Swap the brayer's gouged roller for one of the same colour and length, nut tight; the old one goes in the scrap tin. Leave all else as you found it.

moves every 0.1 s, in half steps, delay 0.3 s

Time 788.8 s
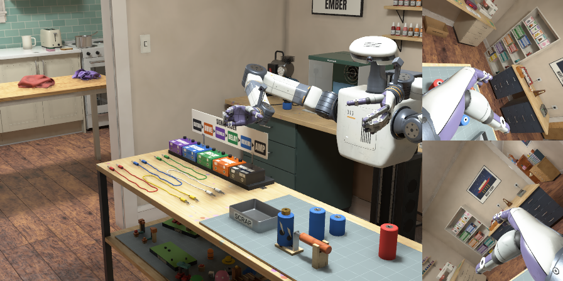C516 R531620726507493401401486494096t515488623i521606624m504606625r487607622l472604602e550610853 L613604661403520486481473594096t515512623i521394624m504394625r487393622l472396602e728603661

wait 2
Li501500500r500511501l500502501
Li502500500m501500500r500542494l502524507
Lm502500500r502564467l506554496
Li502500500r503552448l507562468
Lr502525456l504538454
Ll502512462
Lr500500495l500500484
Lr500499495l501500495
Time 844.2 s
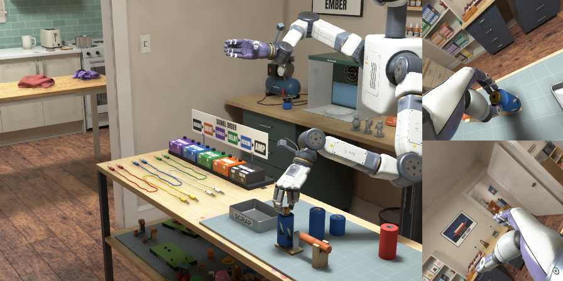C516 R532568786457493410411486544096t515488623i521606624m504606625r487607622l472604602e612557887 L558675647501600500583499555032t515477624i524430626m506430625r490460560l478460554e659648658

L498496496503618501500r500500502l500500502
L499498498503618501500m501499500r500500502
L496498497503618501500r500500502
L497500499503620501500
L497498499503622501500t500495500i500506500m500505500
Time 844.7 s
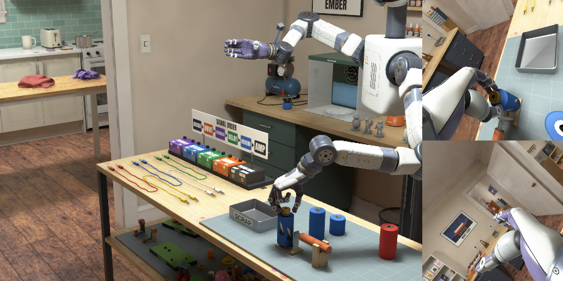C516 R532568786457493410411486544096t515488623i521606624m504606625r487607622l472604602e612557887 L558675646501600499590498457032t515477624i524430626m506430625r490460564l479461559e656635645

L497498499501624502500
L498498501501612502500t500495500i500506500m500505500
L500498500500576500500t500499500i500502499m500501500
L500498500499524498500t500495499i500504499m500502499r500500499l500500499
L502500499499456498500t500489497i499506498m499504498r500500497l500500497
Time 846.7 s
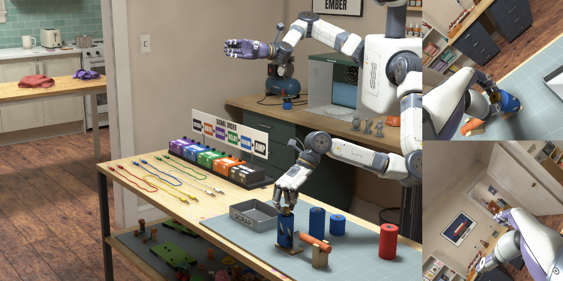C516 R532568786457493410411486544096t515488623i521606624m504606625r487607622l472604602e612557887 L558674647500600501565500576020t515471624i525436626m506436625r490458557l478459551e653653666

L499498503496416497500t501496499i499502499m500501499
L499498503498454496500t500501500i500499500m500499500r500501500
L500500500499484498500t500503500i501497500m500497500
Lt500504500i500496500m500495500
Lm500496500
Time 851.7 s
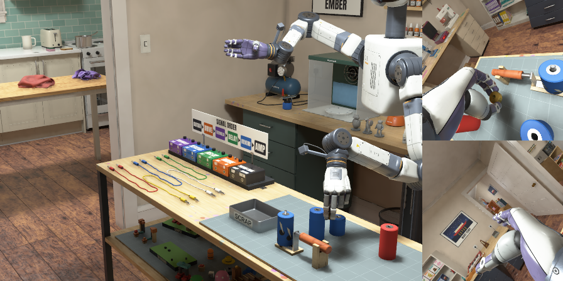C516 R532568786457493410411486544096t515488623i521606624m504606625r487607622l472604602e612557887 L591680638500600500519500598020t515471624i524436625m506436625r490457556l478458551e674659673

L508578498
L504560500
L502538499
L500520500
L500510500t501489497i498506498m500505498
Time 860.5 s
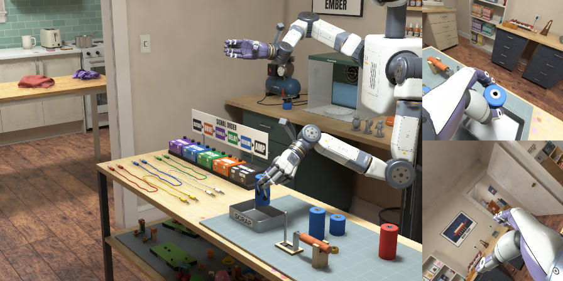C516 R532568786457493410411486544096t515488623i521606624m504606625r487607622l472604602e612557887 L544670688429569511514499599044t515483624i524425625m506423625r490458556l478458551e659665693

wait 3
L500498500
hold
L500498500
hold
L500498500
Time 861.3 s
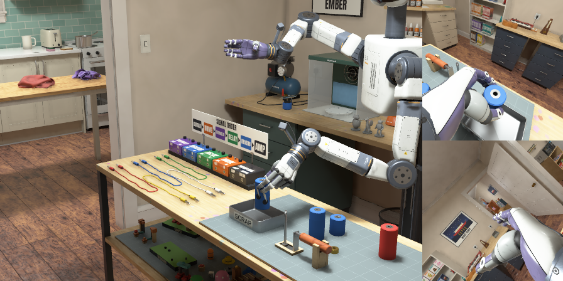C516 R532568786457493410411486544096t515488623i521606624m504606625r487607622l472604602e612557887 L544671688429569511514499599044t515483624i524425625m506423625r490458556l478458551e659665692

hold
L500500500
L502512499
L504526498
L505548497499500498500
L507560496
L508558498e516502500
L504540500e511500499
L502524499e504500500
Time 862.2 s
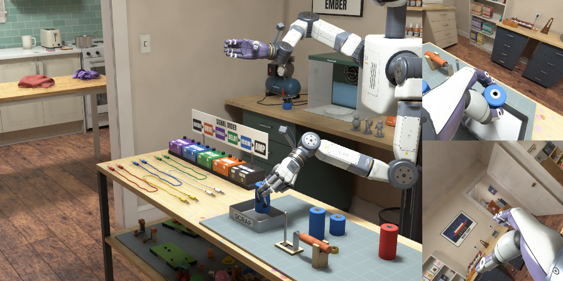C516 R532568786457493410411486544096t515488623i521606624m504606625r487607622l472604602e612557887 L545679688429570511514499599044t515483624i524425625m506423625r490458556l478458551e662665693

L502516499t501488498i499505499m499506499e503500501
Lt500496500i500502500m500502500
Lt500501500i500499500m500499500
Lt500503500i500497500m500497500
Lt500505500i500495500m500495500
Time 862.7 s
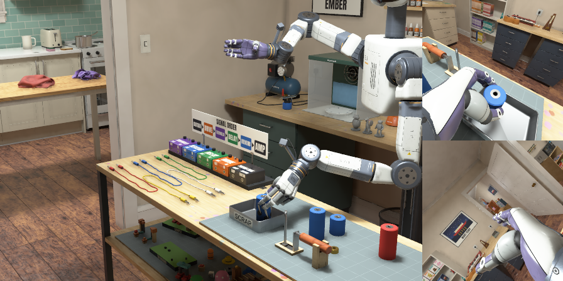C516 R532568786457493410411486544096t515488623i521606624m504606625r487607622l472604602e612557887 L545686687429570511514499599044t515483624i524425625m506423625r490458556l478458551e664666692

Lt500505500i500494500m500495500r500500503l500502504
Lt500503500i500496500m500498500r500501504l500501503
Lr500502507l501502506
Lt500505500i500494500m500495500r500501504l501500503
L504496500m500495500r500499503l500500503
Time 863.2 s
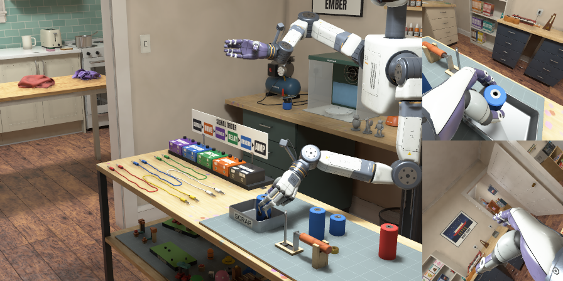C516 R532568786457493410411486544096t515488623i521606624m504606625r487607622l472604602e612557887 L545686687429570511514499599056t515489624i524418625m506417625r490458559l478460553e664666692

L509490500r500500502l500500502
L519480497i500499500r500500502
L531470495500498500500
L548462488500496500500r500500501l501500501
L563460482500494500500r500501501e548496483
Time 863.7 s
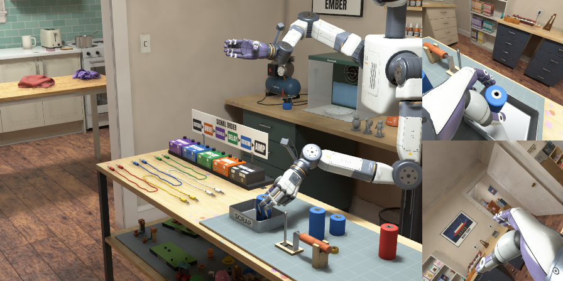C516 R532568786457493410411486544096t515488623i521606624m504606625r487607622l472604602e612557887 L547684687429570511514499599066t515494624i524413625m506413625r490459564l478460558e665666692

L574466472499492498500e558494481
L580476464499488498500r500501501l500501501e565492486
L589488455499482498500e575490492
L599494447499478498500e583486494
L602498445499476498500e588480498
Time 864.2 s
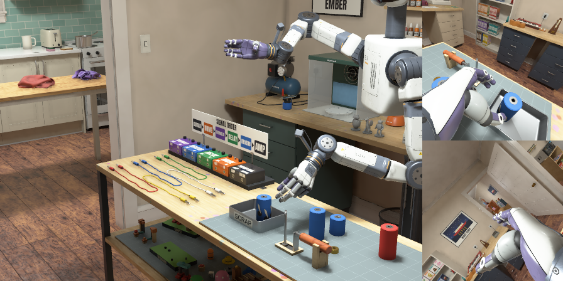C516 R532568786457493410411486544096t515488623i521606624m504606625r487607622l472604602e612557887 L565675681429571505507499600066t515494624i524413625m506413625r490460566l479461559e678665689

L601500446501478497500e587476501
L593500450499480498500e581474502
L581500457499482498500e570476503
L561500465499486498500e552480504
L540502477500490500500e533486503
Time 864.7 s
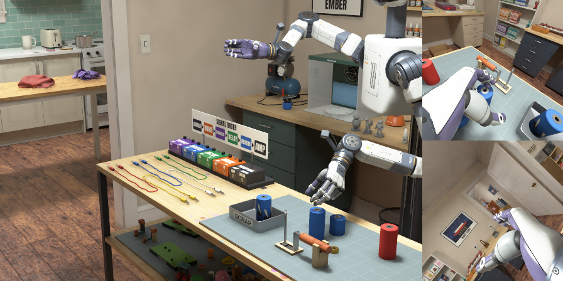C516 R532568786457493410411486544096t515488623i521606624m504606625r487607622l472604602e612557887 L587675668430572493490500600066t515494624i524413625m506413625r490460566l478461560e699660688

L519502490
L507500496500498500500
hold
hold
hold
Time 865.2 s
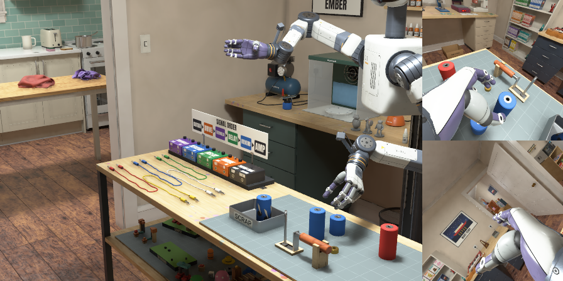C516 R532568786457493410411486544096t515488623i521606624m504606625r487607622l472604602e612557887 L596675663431572488483500599066t515494624i524413625m506413625r490460566l478461560e707656689

hold
hold
L498502501
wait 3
L495508498
L485518497
L470534495
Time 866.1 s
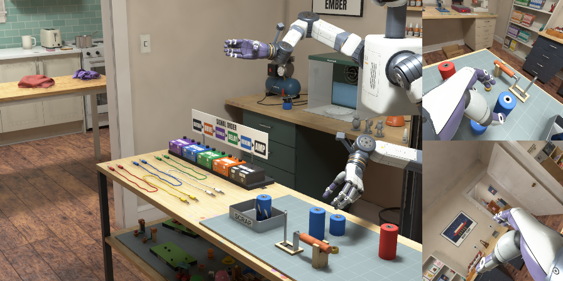C516 R532568786457493410411486544096t515488623i521606624m504606625r487607622l472604602e612557887 L596675663431572488483500599066t515494624i524413625m506413625r490460566l478461560e706656689

L460544492t500496500i500504500m500504500
L458546493t500495500i500503500m500502500l501500499
L462538493t500496500i500503500m500503500l501500500e467512497
L475526495t500495500i500503500m500503500l500499499
L486514496t500501500i500501500m500501500l500499500
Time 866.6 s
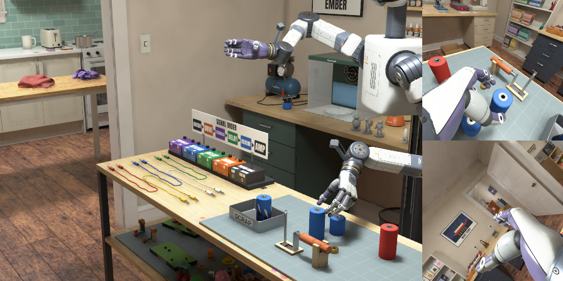C516 R532568786457493410411486544096t515488623i521606624m504606625r487607622l472604602e612557887 L589683662431572488483500599061t515491624i524415625m506415625r490460566l478461560e700659690

Lt500501500
Ll500500501
hold
Lt500488500i500512500m500512500
hold
Lt500489500i500512500m500512500
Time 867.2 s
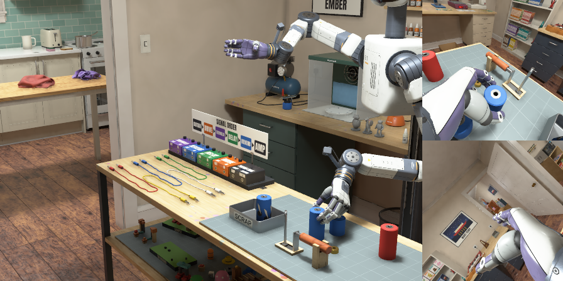C516 R532568786457493410411486544096t515488623i521606624m504606625r487607622l472604602e612557887 L586687661431572488483500599058t515490624i524417625m506416625r490460566l478461560e697661689

Lt500498499i500499500m500500499
Lt501491498i499501499m500502498r500499498l501500498
Lt501485497i499504498m500505497r500500497
L500498500t501485498i499506499m500507498l501500497
L500492500t501485498i499508499m500510498r500500497
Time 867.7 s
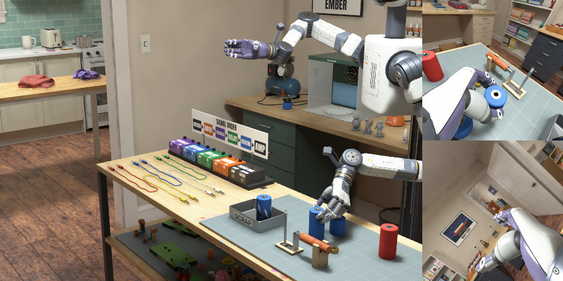C516 R532568786457493410411486544096t515488623i521606624m504606625r487607622l472604602e612557887 L586687661431572488483500599045t515484624i524424626m506423625r490460566l478461560e697660689

L500476500i499508499r500500497l501500497
L497454499r500500497
L495430498t502484497r500500497l500500498e484500483
L493412495500502500500r500499497l500500498e475500475
L490402494e464502471
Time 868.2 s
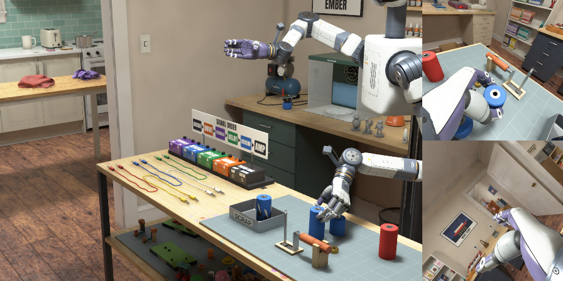C516 R532568786457493410411486544096t515488623i521606624m504606625r487607622l472604602e612557887 L586684661431572488483500599043t515483624i524425625m507424625r490460562l479461556e696661689

L487396493500504500500r500499498l500499498e453504471
L478400489500504500500e439502467
L466410482500508500500e429498461
L448432471500512500500r500499499l500499499e427494457
L432460462500514500500e431490455
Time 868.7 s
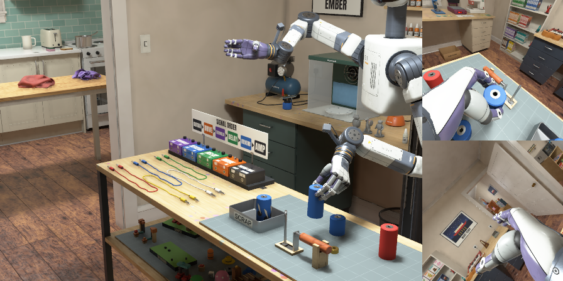C516 R532568786457493410411486544096t515488623i521606624m504606625r487607622l472604602e612557887 L583662660431572490485500599043t515483624i524425625m507424625r490459558l479460553e687661682

L422482456500516500500
L422496456500518500500r499499499l500499499
L431504460498516501500
L445512470498512501500
L466516482500508500500e488492486
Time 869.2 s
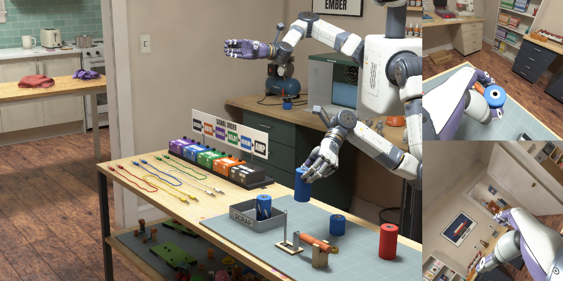C516 R532568786457493410411486544096t515488623i521606624m504606625r487607622l472604602e612557887 L566650651431572498497499600043t515483624i524425625m507424625r490458557l478459552e670659672

L485516492e498496492
L496510497e504498498
Le503500501
hold
hold
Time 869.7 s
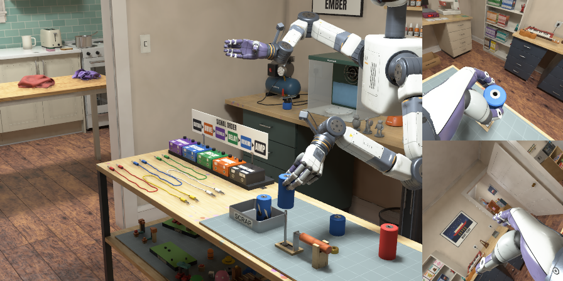C516 R532568786457493410411486544096t515488623i521606624m504606625r487607622l472604602e612557887 L558653646431572503504500600043t515483624i524425625m507424625r490458556l478458551e667657669

L500502500
L500504500499500498500
L500506500500500496500
L500508500500500496500
L500512500500500496500
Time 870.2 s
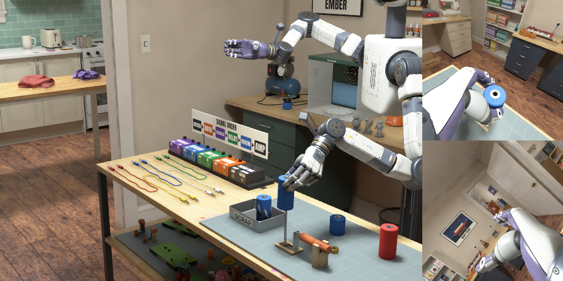C516 R532568786457493410411486544096t515488623i521606624m504606625r487607622l472604602e612557887 L558654646431573502503500600043t515483624i524425625m507424625r490458556l478458551e667657669

L500514500
L500512500
L501510502
hold
hold
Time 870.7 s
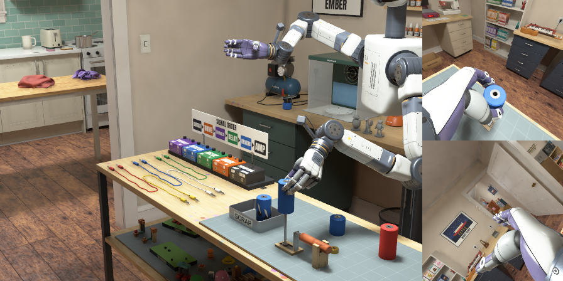C516 R532568786457493410411486544096t515488623i521606624m504606625r487607622l472604602e612557887 L558657646433575502503500600043t515483624i524425625m507424625r490458556l478458551e667657670

hold
L500510500
L500522500
L500540500
L501550502e519506510
L501560502e520506512
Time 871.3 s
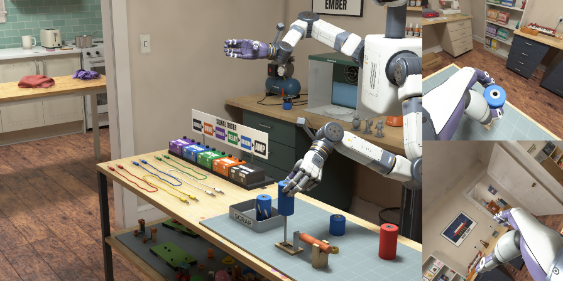C516 R532568786457493410411486544096t515488623i521606624m504606625r487607622l472604602e612557887 L558659646433574502503500600043t515483624i524425625m507424625r490458556l478458551e668658671

L502564499e518508513
L502564499e516508517
L500560500e513508516
L501550502e509506513
L501540502e506504511
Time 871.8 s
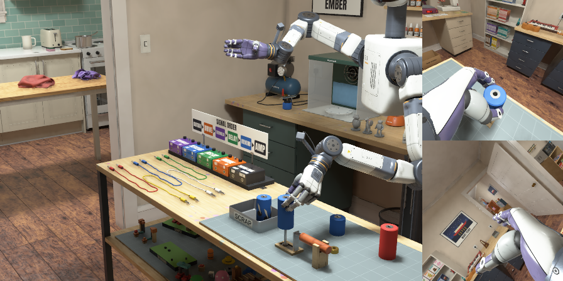C516 R532568786457493410411486544096t515488623i521606624m504606625r487607622l472604602e612557887 L558674646433575502504500600043t515483624i524425625m507424625r490458556l478458551e672659674

L500524500
L500514500t501488498i500505499m499507498r500499500
L500506500t500496500i500502500m500502500r500499500
L500502500t500501500i500499500m500499500r500501500
Lt500503500i500497500m500497500r500501500
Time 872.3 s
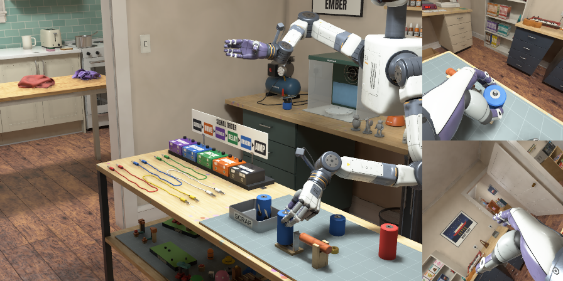C516 R532568786457493410411486544096t515488623i521606624m504606625r487607622l472604602e612557887 L558684646433575502503500600043t515483624i524425625m506424625r490458556l478458551e673660676

Lt500505500i500495500m500495500
Lt500505500i500493500m500494500r500501504l501502502
Lt500503500i500495500m500497500l500501503
Lr500501507l501502506
Ll500501503
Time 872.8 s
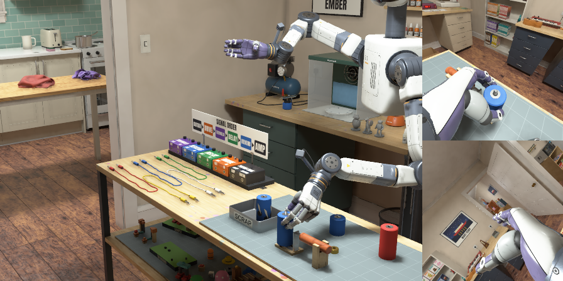C516 R532568786457493410411486544096t515488623i521606624m504606625r487607622l472604602e612557887 L558684646433575502503500600055t515489624i524419625m506418625r490459558l478459552e673660677

L504496500r500500504
L509490500t500505500i500495500m500495500r500500502l500500502
L520480499r500500502
L529468498
L540464499500500496500r500500501l501500502
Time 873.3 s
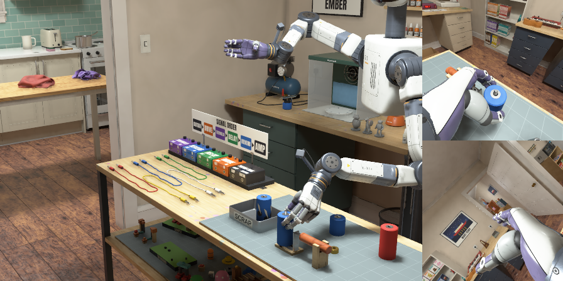C516 R532568786457493410411486544096t515488623i521606624m504606625r487607622l472604602e612557887 L559683646433575502503500600058t515490624i524417625m506417625r490459564l478460556e674660676

L546466496500498491500t501493500i500507500m500506500l501501502e528488480
L548480492500496482500t500487500i500513500m500512500e521486475
L545496487500496475500m500512500
L544510485501494468500t500496500i499502500m500502500
L543520484503494464500t500498500i500502500m500503500
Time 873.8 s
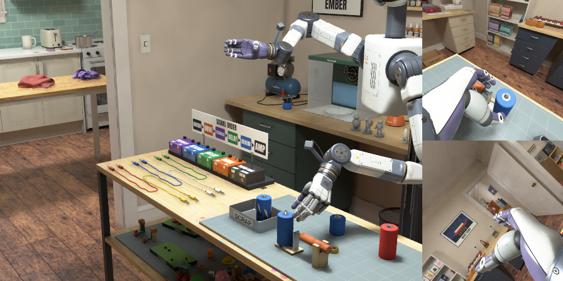C516 R532568786457493410411486544096t515488623i521606624m504606625r487607622l472604602e612557887 L568676646438578501502500600054t515488624i524419625m506418625r490460566l479461560e680658673

L543524484502492461500t501498500i500503500m500503500
L544526481501492459500t501491499i500507500m500507499r500500498l500500498
L545526483501492459500t500497500i500501500m500502500r500501500l500499500
L542526482502494461500t500501500m500499500r500500501e483488477
L539528484503494462500i500497500l500500501e483488477
